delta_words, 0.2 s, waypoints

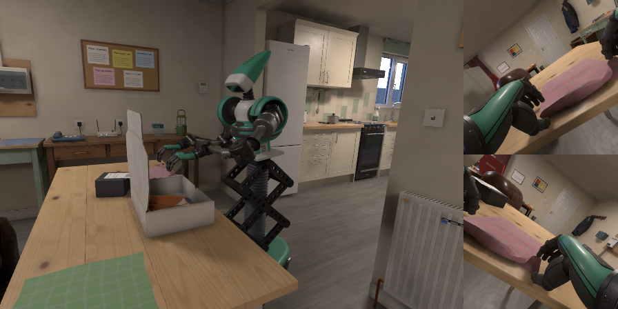R -396 373 1491, -38 87 -33, -75 -49 -44, 34, tips 15 22 124, 21 71 126, 4 71 125, -13 72 122, -28 73 109. L -300 374 1313, -48 87 -14, 78 49 38, 35, tips 15 -22 124, 21 -72 125, 4 -71 125, -12 -71 121, -28 -73 109. Base. Camera 1205, 1 21 98, 100 -3 0

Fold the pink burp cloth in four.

R right 6 up 5 away 3 close 1t500500500i500500500m500500500r500500500l500500500 L right 6 up 5 away 3 tipaway 0 close 1t500500500i500500500m500500500r500499500l501500500 B500500500
